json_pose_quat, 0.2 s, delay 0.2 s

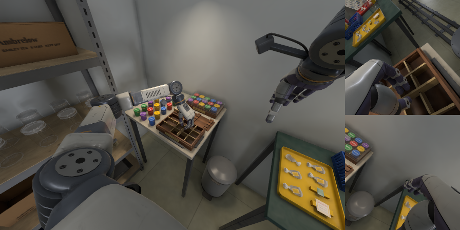R 519 -1 335, 0 0 -100, 100 0 0, 96, tips 15 -12 123, 21 106 124, 4 106 125, -13 107 122, -28 104 102. L 518 303 64, -2 7 -100, -2 100 7, 10, tips 15 -34 124, 24 -59 125, 6 -59 125, -10 -40 65, -21 -39 60. Base. Camera 115 54 544, 58 49 -65, 64 -77 0
{"right": {"position": [0.519, -0.001, 0.335], "rotation": [0.000, -0.707, -0.707, 0.000], "gripper": 0.096, "thumb": [0.015, -0.012, 0.123], "index": [0.021, 0.106, 0.124], "middle": [0.004, 0.106, 0.125], "ring": [-0.013, 0.107, 0.122], "little": [-0.028, 0.104, 0.102]}, "left": {"position": [0.518, 0.303, 0.064], "rotation": [0.008, 0.009, -0.999, -0.033], "gripper": 0.010, "thumb": [0.015, -0.034, 0.124], "index": [0.024, -0.059, 0.125], "middle": [0.006, -0.059, 0.125], "ring": [-0.010, -0.040, 0.065], "little": [-0.021, -0.039, 0.060]}, "base": [0.000, 0.000, 0.000]}

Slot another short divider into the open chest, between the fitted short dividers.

{"right": {"position": [0.519, 0.000, 0.335]}, "left": {"position": [0.518, 0.303, 0.051], "rotation": [0.008, 0.008, -0.999, -0.037], "thumb": [0.016, -0.035, 0.124], "index": [0.024, -0.060, 0.125], "middle": [0.006, -0.060, 0.125], "little": [-0.021, -0.038, 0.060]}}
